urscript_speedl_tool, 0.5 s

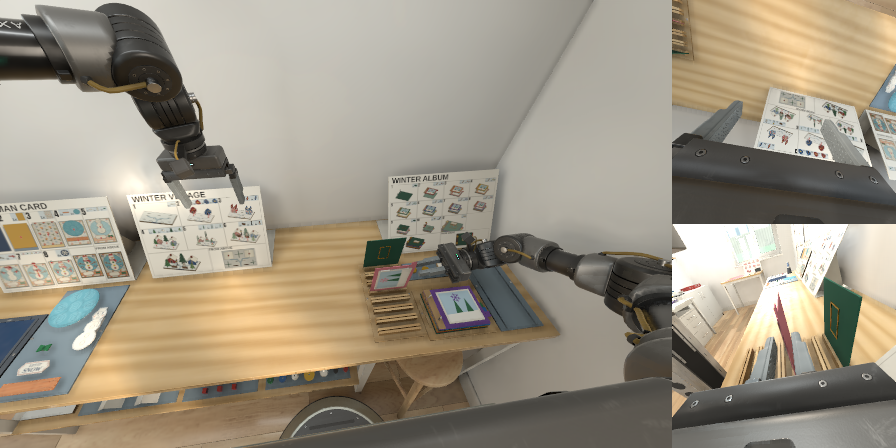R 256 581 375, -98 18 -12, -12 0 99, 22. L -282 333 400, 0 100 0, -99 0 -13, 110. Base. Camera 713, 0 72 70, 100 0 0

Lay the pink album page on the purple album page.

speedl(in_tool([-0.001, 0.000, 0.043, 0.00, 0.00, 0.00]), a=5) # right
rq_move(205) # right
speedl(in_tool([0.000, 0.000, 0.000, 0.00, 0.00, 0.00]), a=5) # left
rq_move(0) # left
set_base([0.000, 0.000, 0.000])
